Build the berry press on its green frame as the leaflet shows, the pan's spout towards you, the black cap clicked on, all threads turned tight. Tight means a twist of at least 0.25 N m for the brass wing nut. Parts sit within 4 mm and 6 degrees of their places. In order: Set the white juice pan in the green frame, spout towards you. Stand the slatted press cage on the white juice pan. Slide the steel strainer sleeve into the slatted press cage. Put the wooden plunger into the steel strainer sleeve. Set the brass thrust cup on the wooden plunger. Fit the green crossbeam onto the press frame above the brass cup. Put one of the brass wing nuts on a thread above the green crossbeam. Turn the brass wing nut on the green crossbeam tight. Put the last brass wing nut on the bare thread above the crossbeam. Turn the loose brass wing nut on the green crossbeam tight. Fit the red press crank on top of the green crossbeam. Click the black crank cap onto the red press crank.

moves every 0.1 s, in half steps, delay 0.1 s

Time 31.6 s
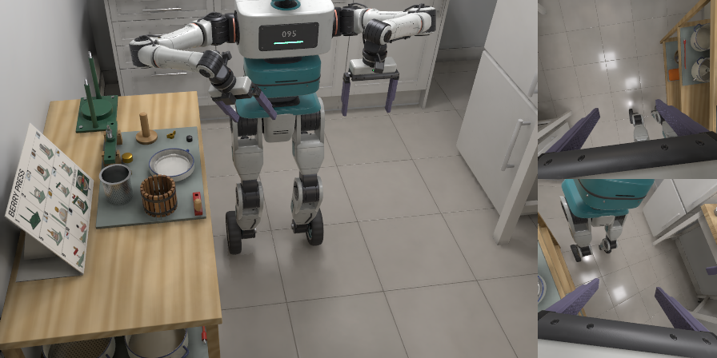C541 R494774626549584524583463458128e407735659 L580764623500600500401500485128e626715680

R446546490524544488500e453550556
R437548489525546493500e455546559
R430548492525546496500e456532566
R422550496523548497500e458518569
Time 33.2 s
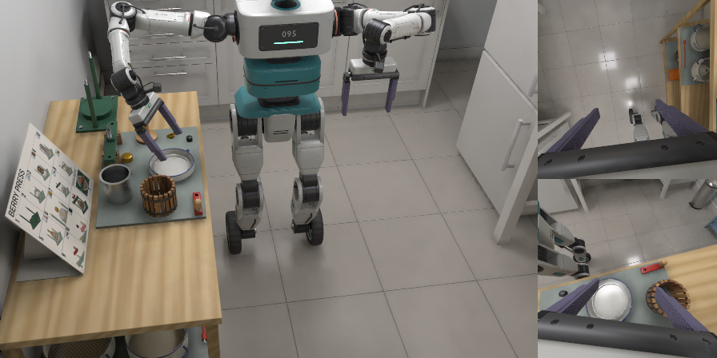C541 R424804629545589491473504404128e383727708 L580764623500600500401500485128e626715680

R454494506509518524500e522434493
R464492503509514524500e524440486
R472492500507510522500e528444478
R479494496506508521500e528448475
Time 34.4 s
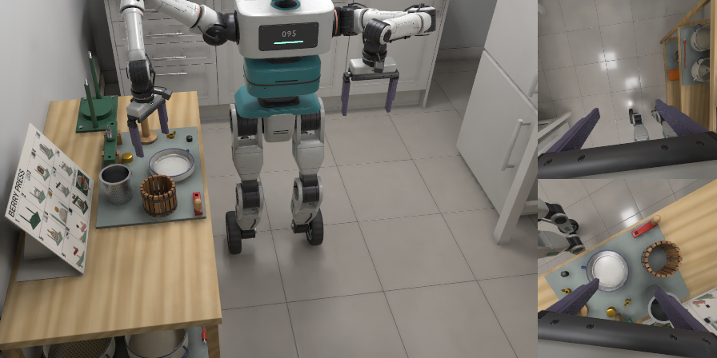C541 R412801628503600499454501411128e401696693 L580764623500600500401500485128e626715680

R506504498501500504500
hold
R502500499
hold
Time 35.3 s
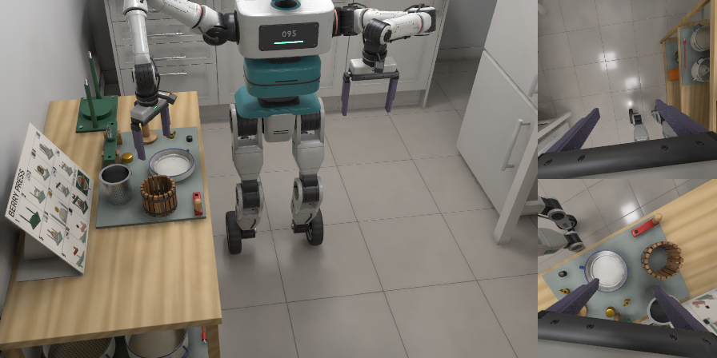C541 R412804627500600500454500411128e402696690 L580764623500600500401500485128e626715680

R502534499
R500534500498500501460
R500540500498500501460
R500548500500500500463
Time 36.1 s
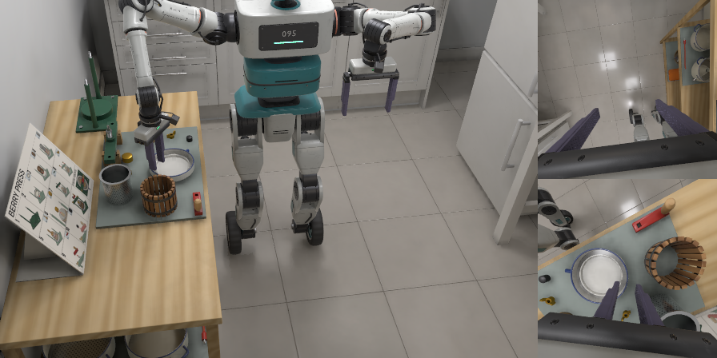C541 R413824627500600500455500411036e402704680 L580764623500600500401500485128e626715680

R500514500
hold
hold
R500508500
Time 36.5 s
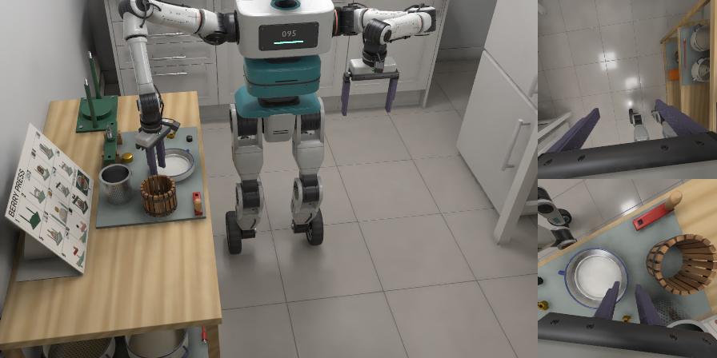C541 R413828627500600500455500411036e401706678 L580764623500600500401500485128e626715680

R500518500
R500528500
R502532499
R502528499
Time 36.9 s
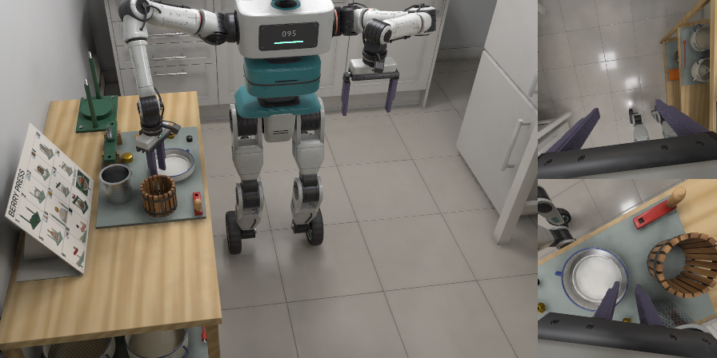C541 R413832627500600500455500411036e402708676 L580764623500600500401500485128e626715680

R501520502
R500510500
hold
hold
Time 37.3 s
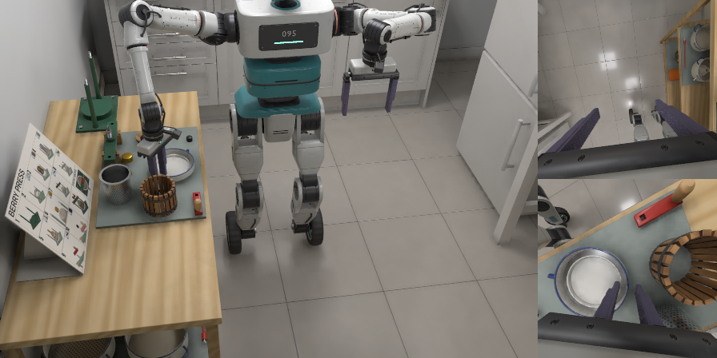C541 R413836627500600500455500411036e402711674 L580764623500600500401500485128e626715680

hold
R500500500500500500464
hold
hold
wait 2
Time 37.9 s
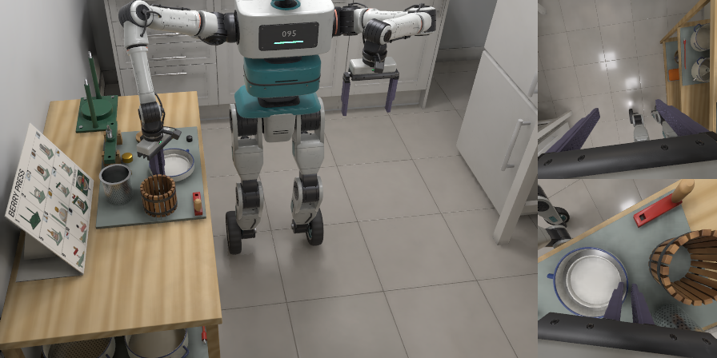C541 R413836627500600500455500411007e402711674 L580764623500600500401500485128e626715680

hold
R500494500
R500484500
R501462502
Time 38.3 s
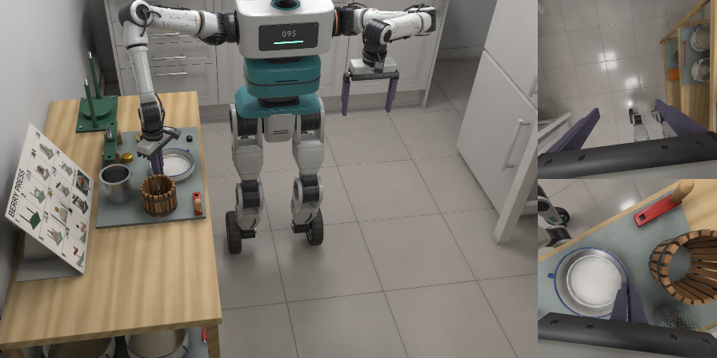C541 R413836627500600500455499411004e402711674 L580764623500600500401500485128e626715680

R501438502
R500416500
R498400501
R493396511
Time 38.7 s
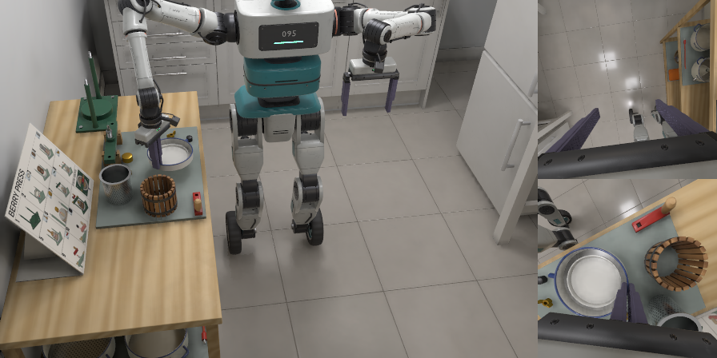C541 R413821627500600499455499411004e401704681 L580764623500600500401500485128e626715680

R479400525503504500500e503456564
R463414543503512500500e502460573
R448430557502516499500e500466580
R438444567502518499500e501472581
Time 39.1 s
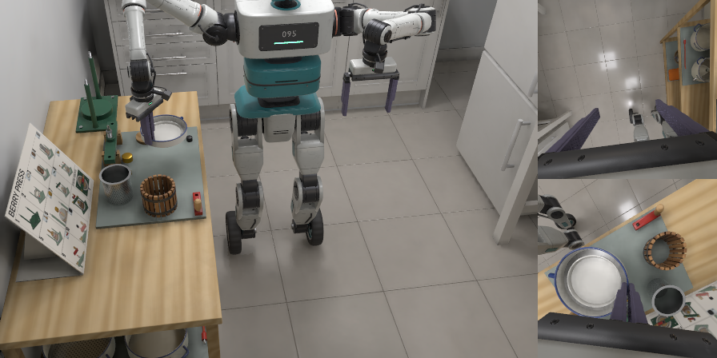C541 R405799635500600499449499414004e401693700 L580764623500600500401500485128e626715680

R434450571501520502500
R432452572501520502500e502490583
R432452572503520500500e495506583
R431454573503520500500e488520584
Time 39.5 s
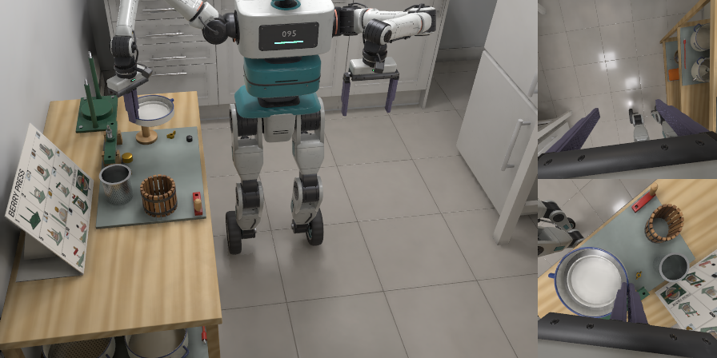C541 R391788651500600499437499422004e401691720 L580764623500600500401500485128e626715680

R429458575503520500500e488528581
R429462575501522502500e492532576
R429464575501522502500e497530567
R428468576503522500500e498532558
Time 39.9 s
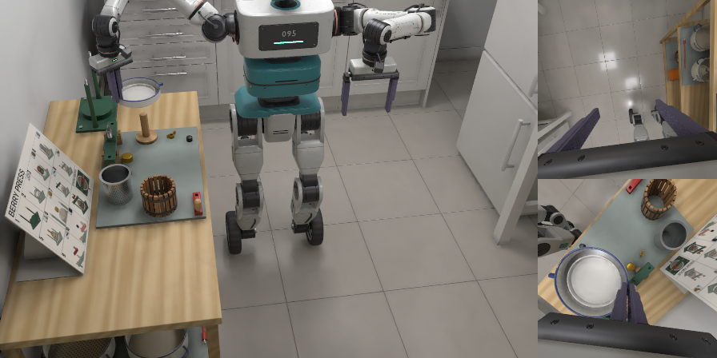C541 R377781665500600499427499432004e399696734 L580764623500600500401500485128e626715680

R426474577503520500500e500528548
R424480578501520502500e501530546
R424486578501522502500e502524537
R426492580503522500500
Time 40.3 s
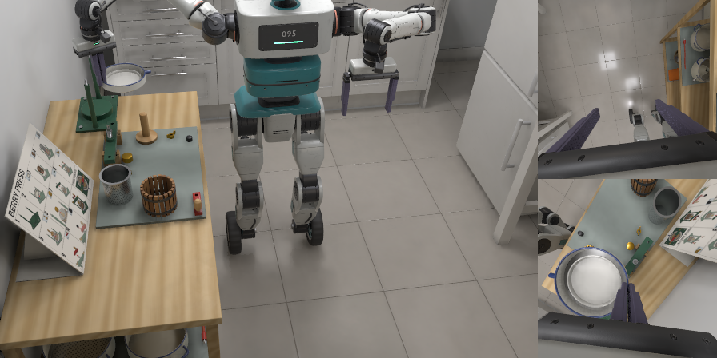C541 R361776682500600499417499444004e399703746 L580764623500600500401500485128e626715680

R426496580503522500500
R426500580501522502500
R424502578501522502500
R426502577502522499500
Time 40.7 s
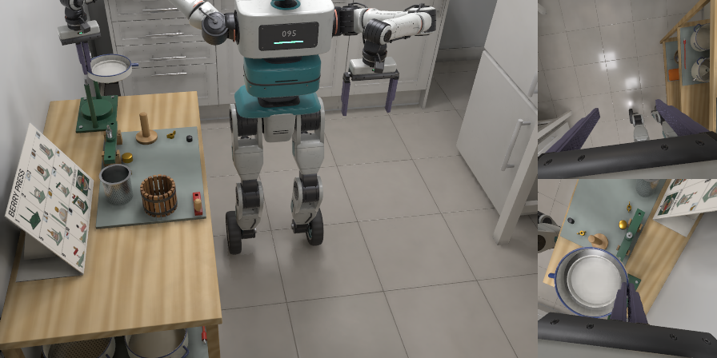C541 R343776702499600499408499461004e400706752 L580764623500600500401500485128e626715680

R427504579502522499500
R427506579501522502500
R427504579501522502500
R434516571503520500500
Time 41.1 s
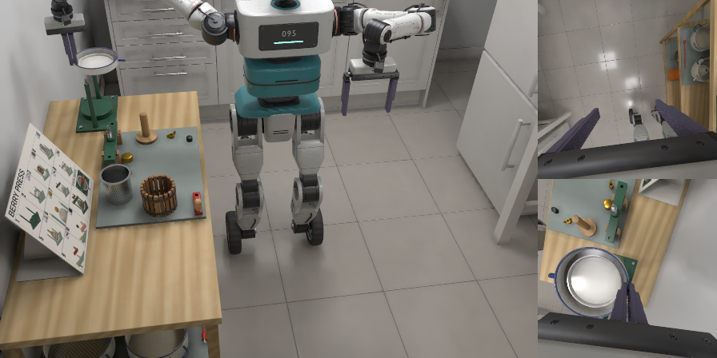C541 R329778717500600499403500475004e397710751 L580764623500600500401500485128e626715680

R442538559502516499500
R460560540500510500500
R481576518501506502500
R495584504
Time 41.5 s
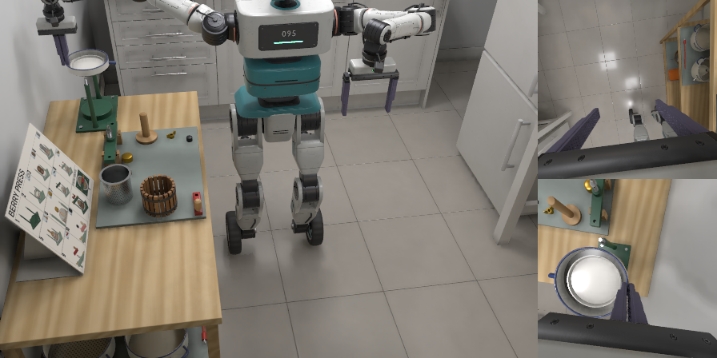C541 R318788729500600499401500485004e391718746 L580764623500600500401500485128e626715680

R500586500
R502586499
R502586499
R502582499
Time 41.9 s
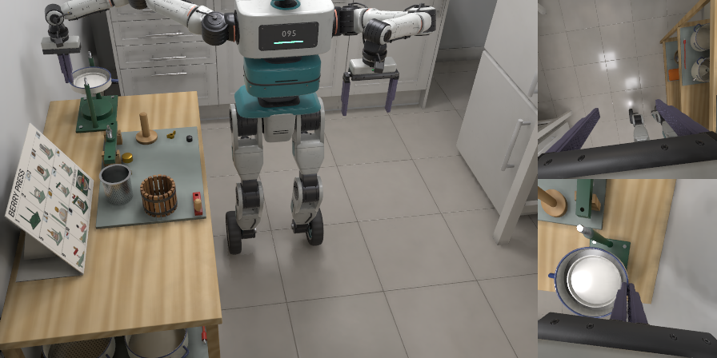C541 R317810729499600500401499486004e389728748 L580764623500600500401500485128e626715680

R502576499
R502560499
R502540499
R501520502
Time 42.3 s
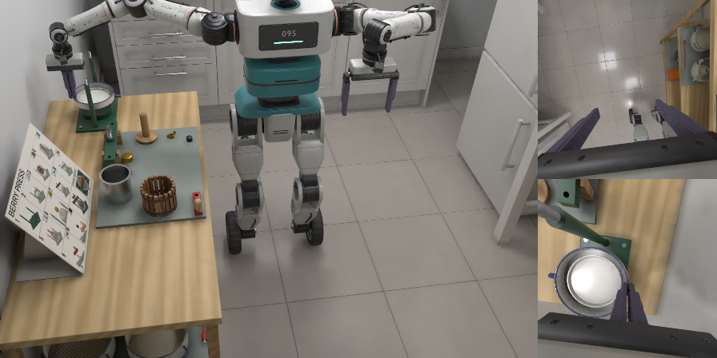C541 R317823728499600500401499486004e388734747 L580764623500600500401500485128e626715680

hold
hold
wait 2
R502498499500500497500
hold
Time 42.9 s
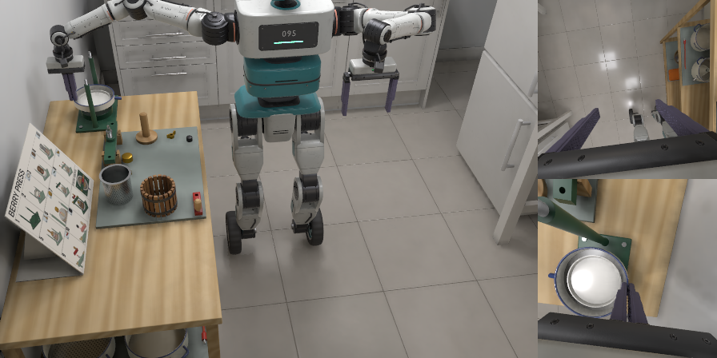C541 R317825729499600500401499486004e387735746 L580764623500600500401500485128e626715680

hold
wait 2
R501498502
R502498503
hold
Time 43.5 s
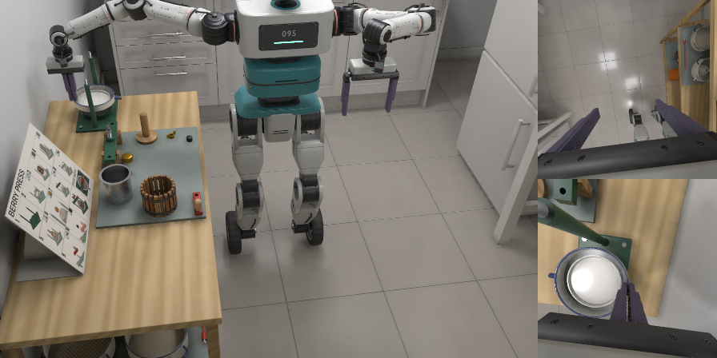C541 R317825728500600500401500486004e387735746 L580764623500600500401500485128e626715680

hold
hold
R503508498
R504518499
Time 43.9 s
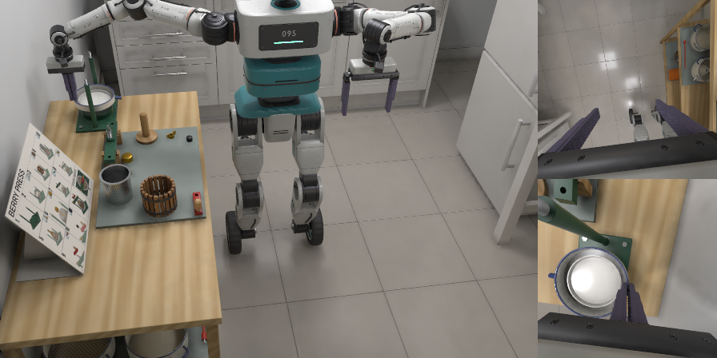C541 R318825729500600500401500486004e387735746 L580764623500600500401500485128e626715680

R504524499
R503526500500498497500
R500522500
R500516500
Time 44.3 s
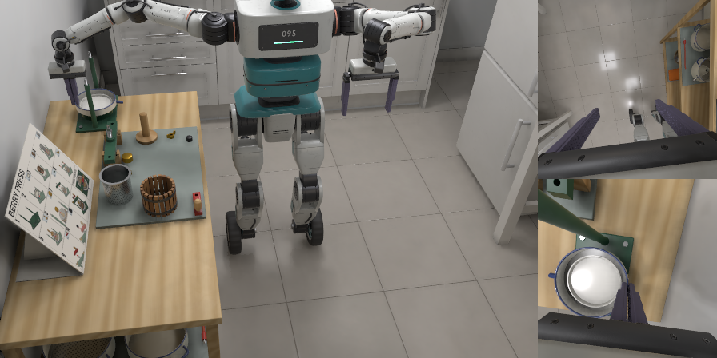C541 R318831729500600500401500485004e387738746 L580764623500600500401500485128e626715680

R502508499500500500500
hold
hold
hold
R500500500500500500520
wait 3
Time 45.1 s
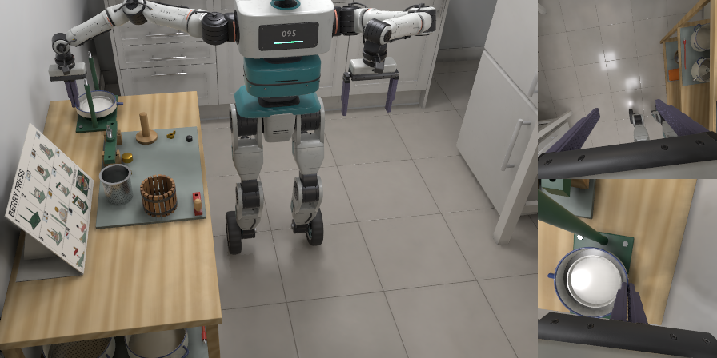C541 R318832729500600500401500485004e387739745 L580764623500600500401500485128e626715680

hold
hold
R500494500
R500484500
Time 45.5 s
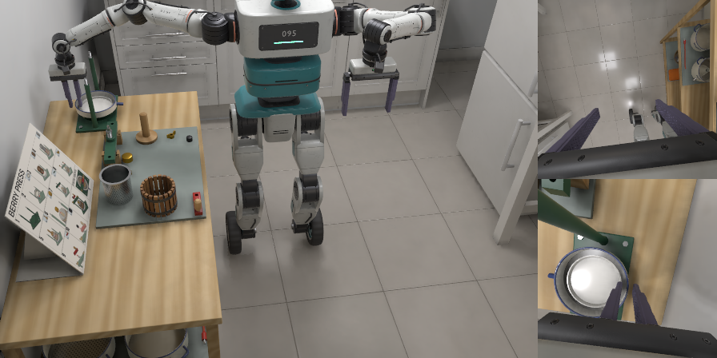C541 R318832729500600500401500485024e387739745 L580764623500600500401500485128e626715680

R501464502
R502440499
R505418493500502500500
R510404487
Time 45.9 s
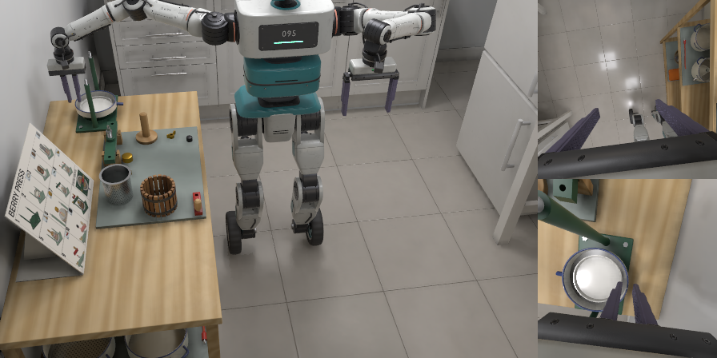C541 R318824729500600500401500485024e388735747 L580764623500600500401500485128e626715680

R517398479500504500540
R523398471500506500540
R530400463500508500540e520448509
R532404459499508498540
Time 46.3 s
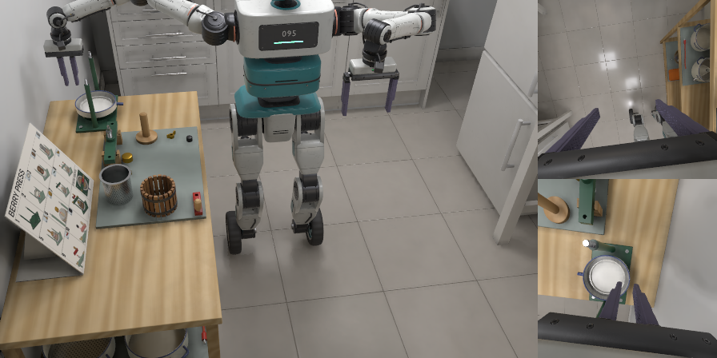C541 R321803724499600501401499488036e391721749 L580764623500600500401500485128e626715680

R537416450499510498540
R547432437499512498540
R558454425499514498540
R562478417500516500540
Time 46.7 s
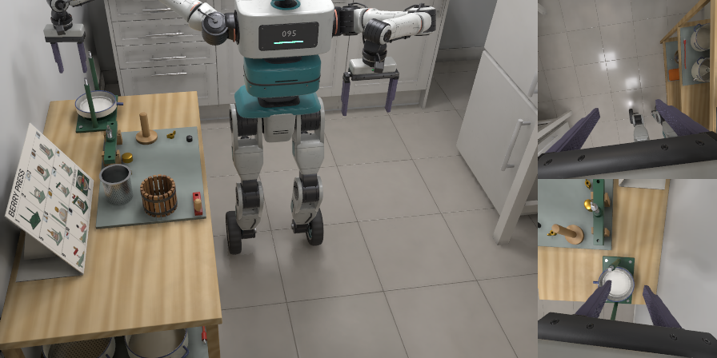C541 R330784713499600500400500495083e396710749 L580764623500600500401500485128e626715680

R565496412499518498524
R565502412499518498500
R565508412499516498500
R567512413499516498500
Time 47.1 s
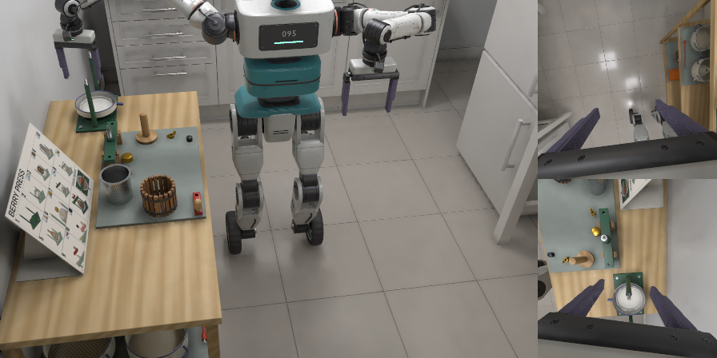C541 R344781694499600501400499508105e398703745 L580764623500600500401500485128e626715680

R565516415499516498500
R564520413497518500500
R564524413497518500500
R565524415499516498500
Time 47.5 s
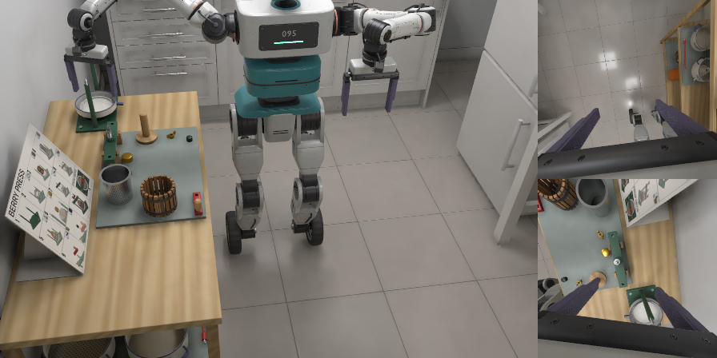C541 R358785675499600501402499521128e397700737 L580764623500600500401500485128e626715680

R565526415499516498500
R563526416500516500500
R563528416500516500500
R563530416497516500500e481524438
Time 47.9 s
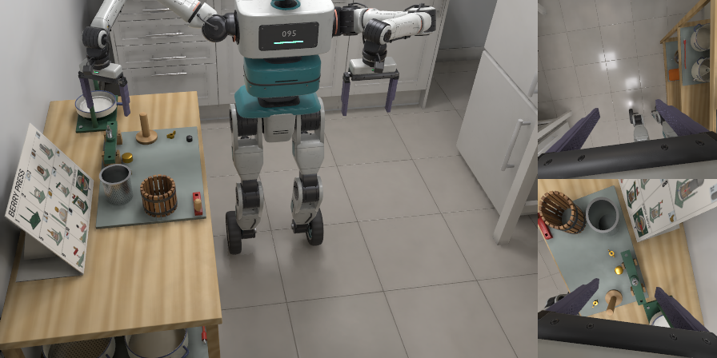C541 R373790657500600501405499533128e394700724 L580764623500600500401500485128e626715680

R563530416497516500500e482530435
R563528416499516498500e487530429
R562530414499518498500
R562532414497518500500
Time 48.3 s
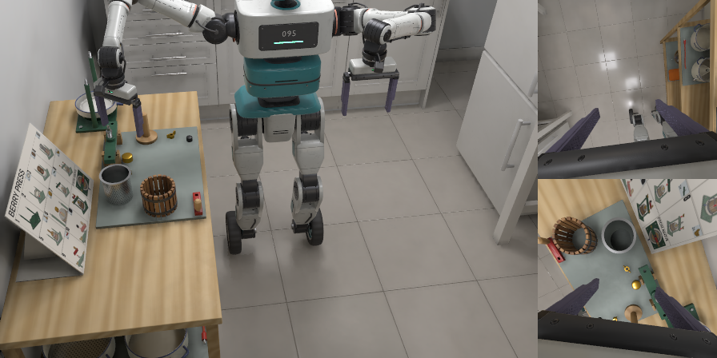C541 R387797638500600501410499544128e391705709 L580764623500600500401500485128e626715680

R559530417497516500500
R557528418497514500500e524508414
R559530417498516501500
R562530414497516500500
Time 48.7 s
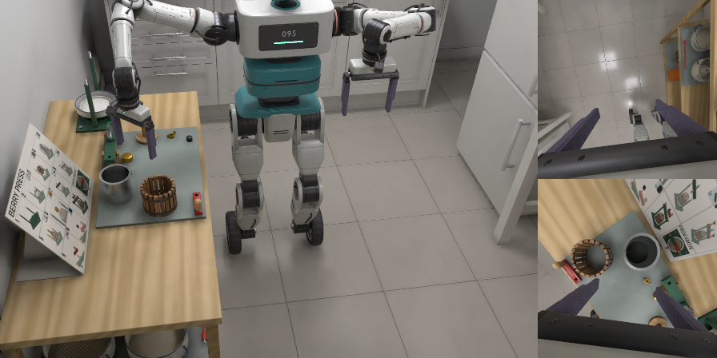C541 R400804621500600501416499555128e393710690 L580764623501600500401500485128e626715680

R560528418497514500500
R552526428497512500500
R543520442497510500500
R527512460497506500500
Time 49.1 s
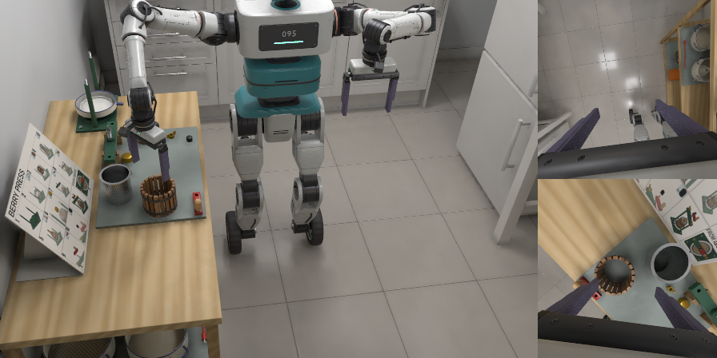C541 R413810604500600501423499564128e405711670 L580764623500600500401500485128e626715680

R515506478499504498500
hold
hold
R499498498
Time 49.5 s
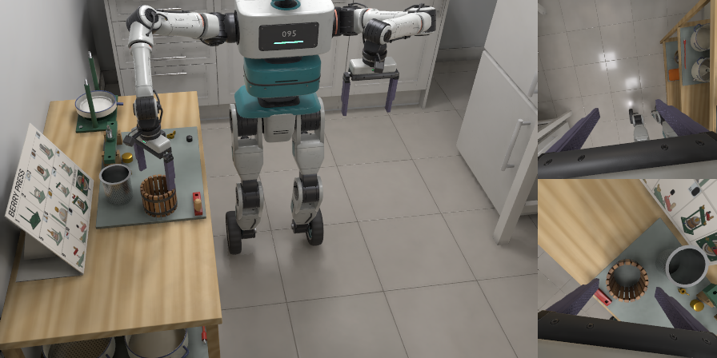C541 R417812598500600501426500567128e409712665 L580764623500600500401500485128e626715680

hold
hold
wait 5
R499508498498500501500
R499518498
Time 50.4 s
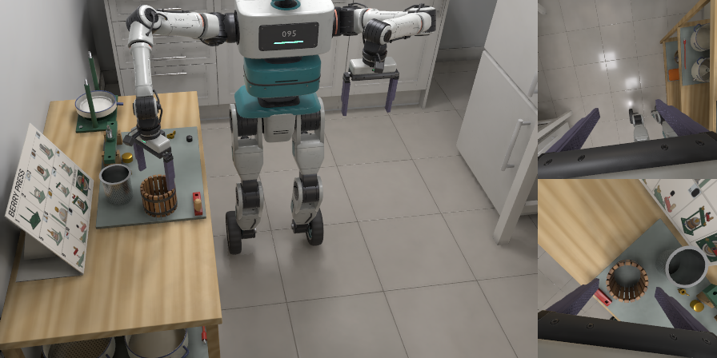C541 R417813598500600500426500567128e409712665 L580764623500600500401500485128e626715680

R498532501
R498542501
R500542500500498500500
R502536499
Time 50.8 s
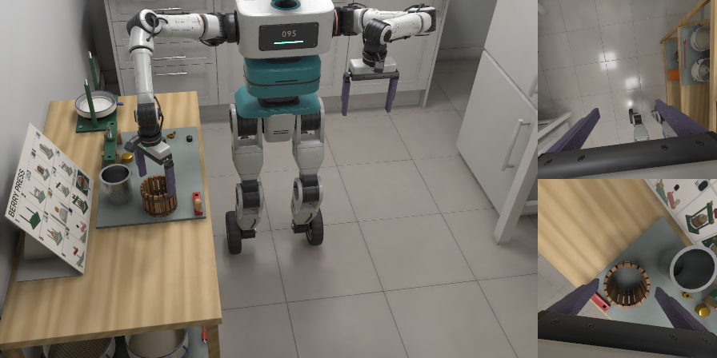C541 R417820598500600500425500567128e409714663 L580764623500600500401500485128e626715680

R500526500
R500518500
hold
R500502500
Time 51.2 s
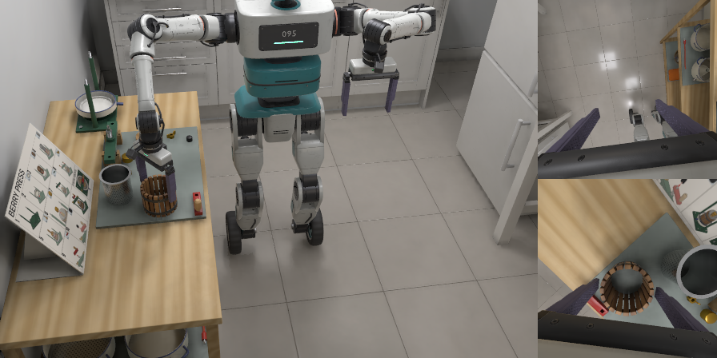C541 R417825598500600500425500566128e410717661 L580764623500600500401500485128e626715680

hold
hold
R500500500500500500468
hold
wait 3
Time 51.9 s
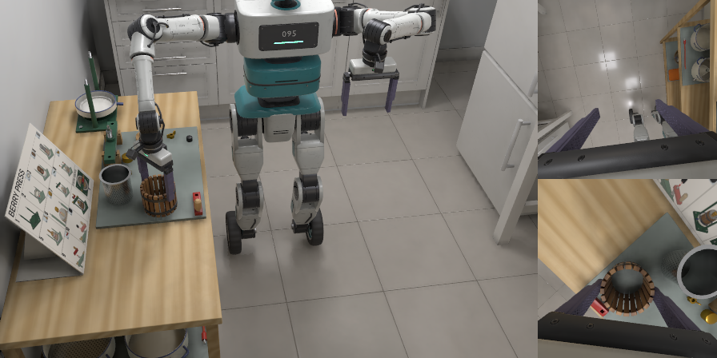C541 R417825598500600500425500566111e410717661 L580764623500600500401500485128e626715680

hold
R500494500
R500484500
R500464500
R500440500
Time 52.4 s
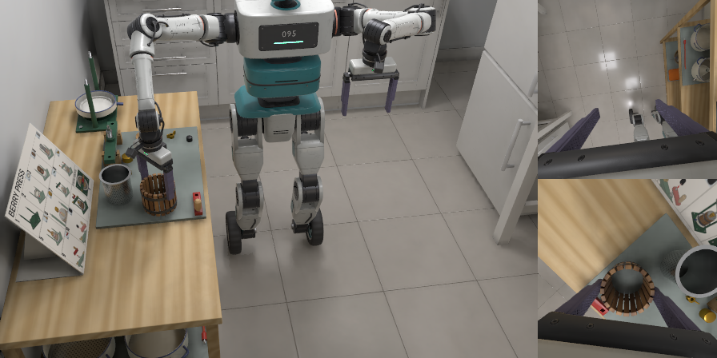C541 R417823598500600500425500566111e410717662 L580764623500600500401500485128e626715680

R500418500
R500402500
R492398509
R477404526e479468547
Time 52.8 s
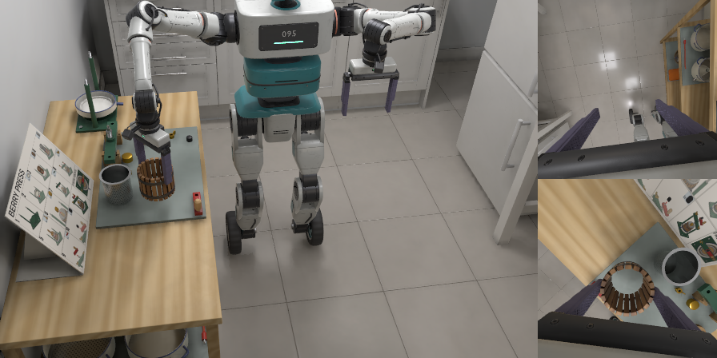C541 R417804598500600500425500566111e409709667 L580764623500600500401500485128e626715680

R459422545e463478563
R443444563e453490573
R435462572
R430472576
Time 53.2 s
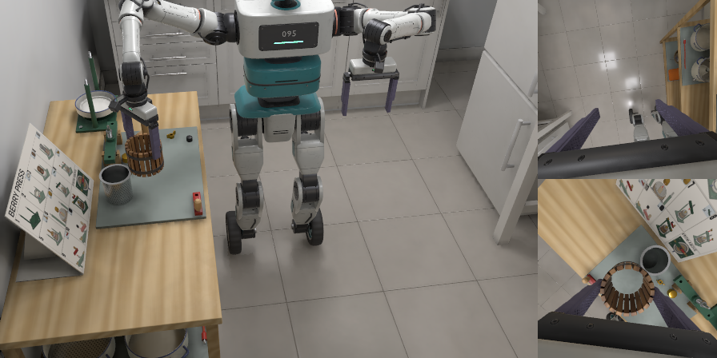C541 R407789609500600499425500566111e402704680 L580764623500600500401500485128e626715680

R430476576501502502500
R432476578
R430474579
R430474579
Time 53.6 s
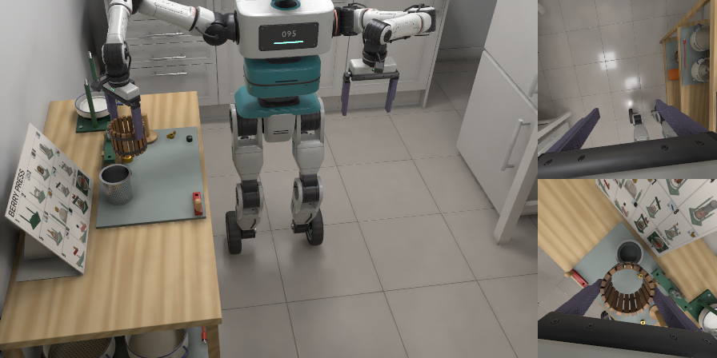C541 R392783626500600499425501567111e392707699 L580764623500600500401500485128e626715680

R430476579
R429474577
R427472579
R427472579
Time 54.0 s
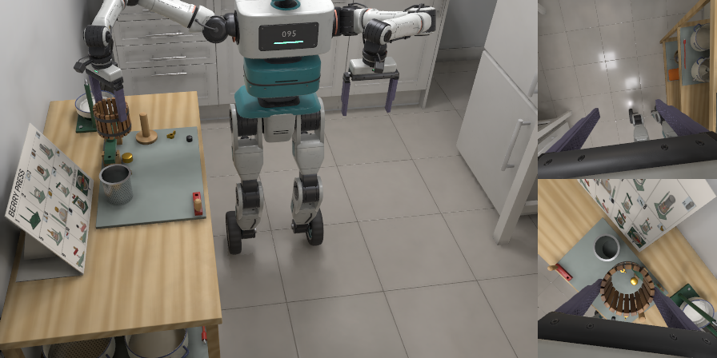C541 R377778642500600499425501567111e389708715 L580764623500600500401500485128e626715680

R430474579
R430472579
R430472576
R430472576
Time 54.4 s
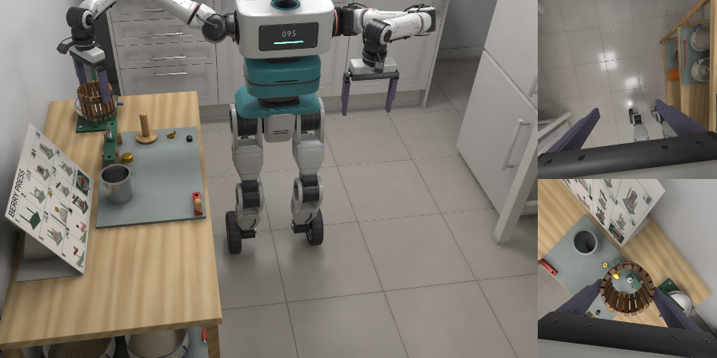C541 R361772659500600499425500567111e391705728 L580764623500600500401500485128e626715680

R435476572
R443478563
R456482548
R473488530
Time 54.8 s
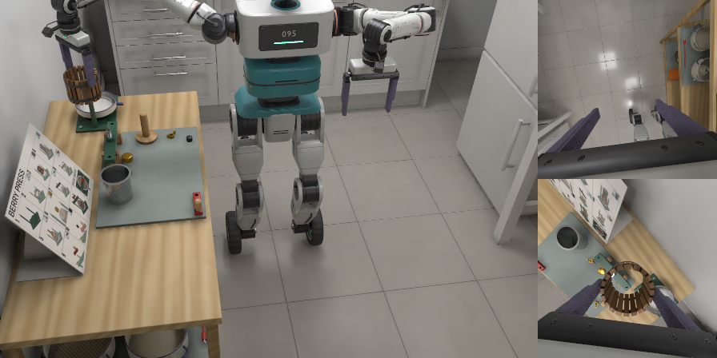C541 R348767674500600499426500567111e393705734 L580764623500600500401500485128e626715680

R486494514
R495496507
hold
hold
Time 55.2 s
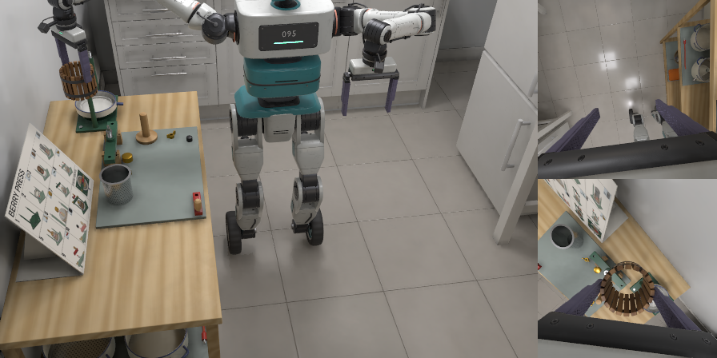C541 R345766677499600500426500567111e393705735 L580764623500600500401500485128e626715680

hold
B497500500
B487500500
B474500500
R499498506 B460500500
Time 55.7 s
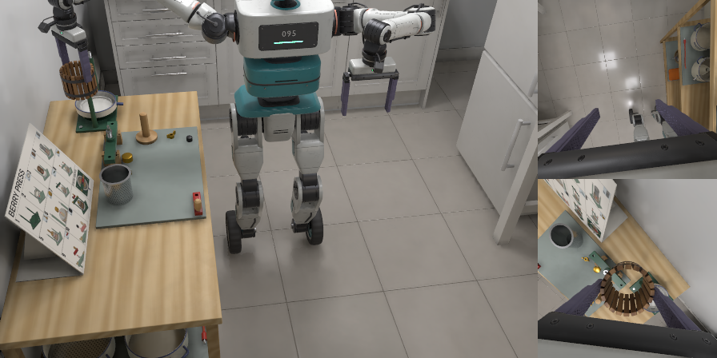C541 R345766680499600500426499567111e392705740 L580764626500600500401500485128e625715685

B450500500
B443500500
B439500500
B439500500
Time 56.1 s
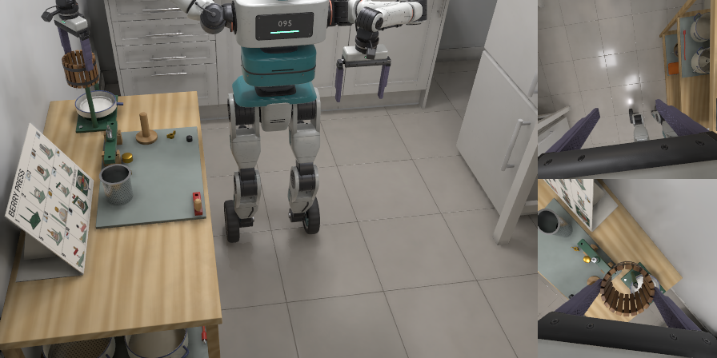C541 R341766703499600500426500567111e389705764 L576764649500600500401500485128e621715709

B443500500
B450500500
B459500500
B471500500
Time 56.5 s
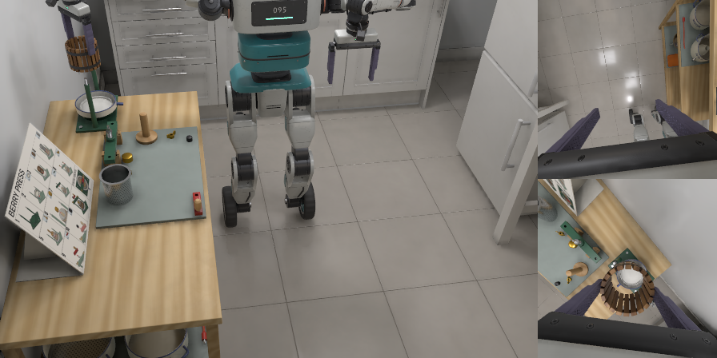C541 R337766727499600499426500567111e385705787 L572764673500600499401500485128e618715732

B485500500
hold
hold
hold
